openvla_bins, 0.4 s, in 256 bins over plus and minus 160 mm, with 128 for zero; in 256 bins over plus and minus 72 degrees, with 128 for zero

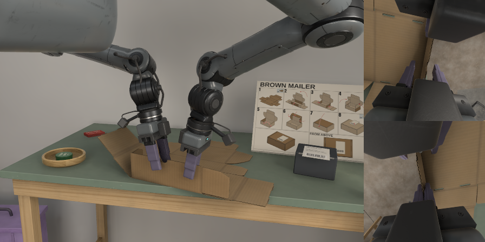R 23 141 802, -18 94 30, 42 -21 88, 7. L -59 118 841, 21 97 12, -42 20 -89, 47. Base. Camera 376, 2 -97 -23

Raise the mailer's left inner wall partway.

128 128 128 128 128 128 1 128 138 131 128 128 128 26 128 128 128
